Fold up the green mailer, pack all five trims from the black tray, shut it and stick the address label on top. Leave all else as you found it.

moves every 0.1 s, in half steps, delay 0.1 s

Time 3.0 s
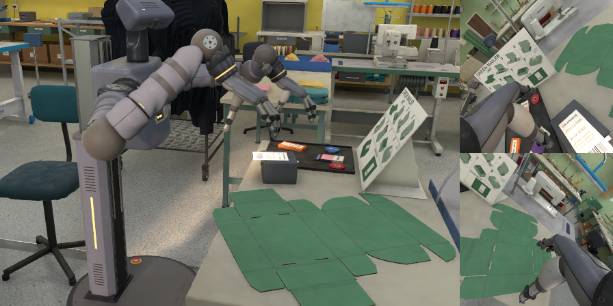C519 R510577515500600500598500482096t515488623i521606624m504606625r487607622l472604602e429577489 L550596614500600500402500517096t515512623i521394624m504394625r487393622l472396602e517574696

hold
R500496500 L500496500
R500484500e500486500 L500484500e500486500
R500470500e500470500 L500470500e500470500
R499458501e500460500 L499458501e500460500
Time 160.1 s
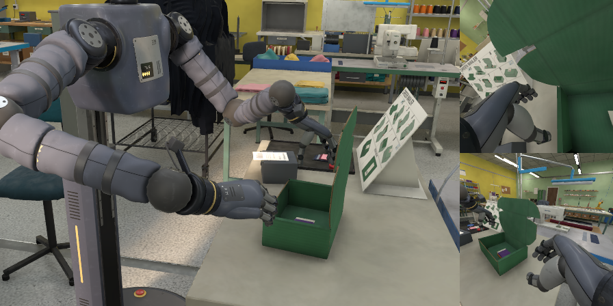C519 R509601455522575562594468506034t515522624i521571625m504572625r488572622l473574609e401553434 L561612560503600496402502481079t515500625i521406625m504406625r488406621l472405607e503596623

L534500601499466499500
L534500601500468500500e497492548
L533502602500468500500e497490548
L534502604499466499500e494492542
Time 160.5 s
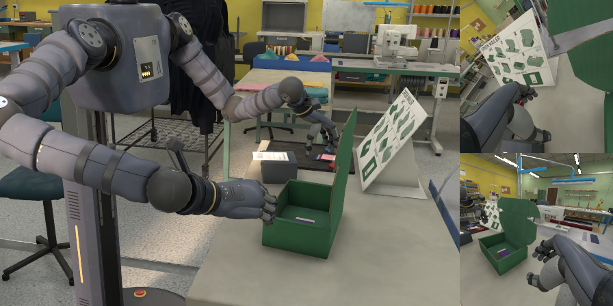C519 R509601455522575562594468506034t515522624i521571625m504572625r488572622l473574609e401553434 L569613583504600496410502456079t515500625i521406625m504406625r488406621l472405607e501595634

L533500602499466499500e493492538
L533500602499466499500e495490535
L533500602499466499500
L534500601499468499500
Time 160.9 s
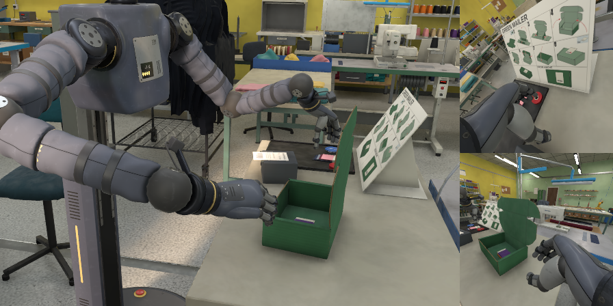C519 R509601455522575562594468506034t515522624i521571625m504572625r488572622l473574609e401553434 L577613606506600496425502434079t515500625i521406625m504406625r488406621l472405607e500594643

L534502601499468499500
L532506601499466499500
L532512601499466499500
L532528598499466499500e505488517
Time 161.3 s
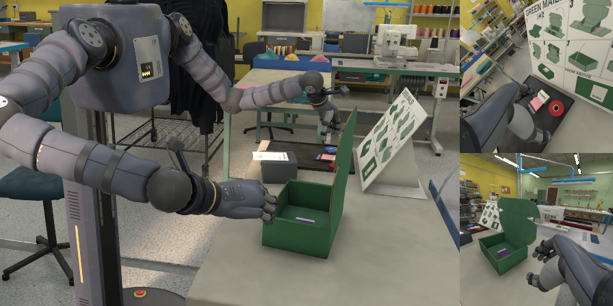C519 R509601456522575562594468506034t515522624i521571625m504572625r488572622l473574609e401553434 L584614628508600495444501417079t515500625i521406625m504406625r488406621l472405607e499591648

L530540591499466499500e507488510
L526542578500470497500e507492501
L519538560500476497500
L510524533500486500500
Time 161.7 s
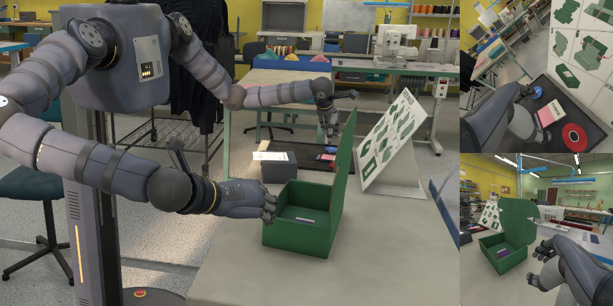C519 R509601456522575562594468506034t515522624i521571625m504572625r488572622l473574609e401553434 L591622647510599496465500406079t515500625i521406625m504406625r488406621l472405607e501589650

hold
L500500500
hold
L500504500
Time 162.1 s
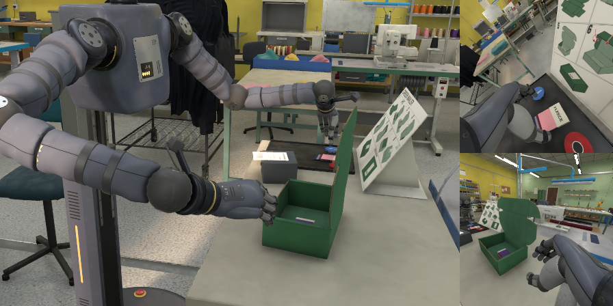C519 R509601455522575562594468506034t515522624i521571625m504572625r488572622l473574609e401553434 L591624650509599497468500405079t515500625i521406625m504406625r488406621l472405607e502589650

L499526499500498500500
L497552500500496500500
L496560501500496500500
L497558500500496500500t500497500i500505500m500504500r500505500l500504501
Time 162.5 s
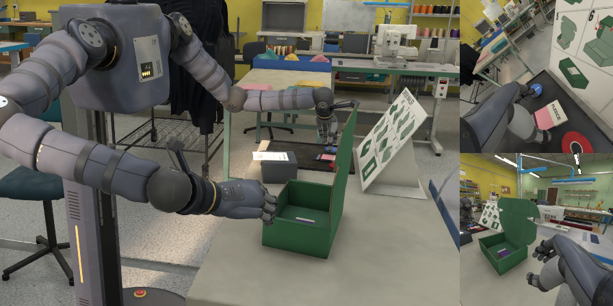C519 R509601455522575562594468506034t515522624i521571625m504572625r488572622l473574609e401553434 L591632650509599497470500405079t515500625i521406625m504406625r488406621l472405607e501590648

L499548499t500496500m500505500r500506500l500504502
L499536499t500496500i500505500m500505500r500506500
L499520499t500496500i500503500m500504500l500503501
Lt500498500m500501500
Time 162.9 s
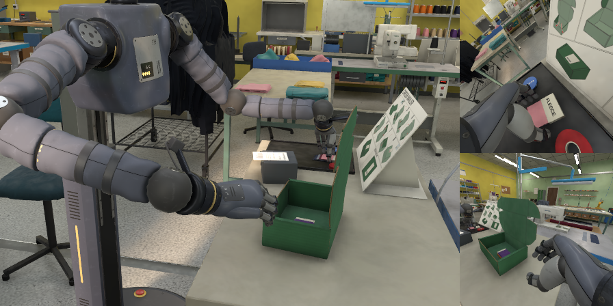C519 R509601455522575562594468506034t515522624i521571625m504572625r488572622l473574609e401553434 L591642649509600497471500404070t515496625i521411625m504411625r488412621l472409608e500592646

L500500500t500491500i500505500m500503500
Lt500486500i500508500m500504500r500506500l500505500
Lt501481499i500511500m500506500l500506500
Lt501480497i500513499m500509499r500508500l500508500
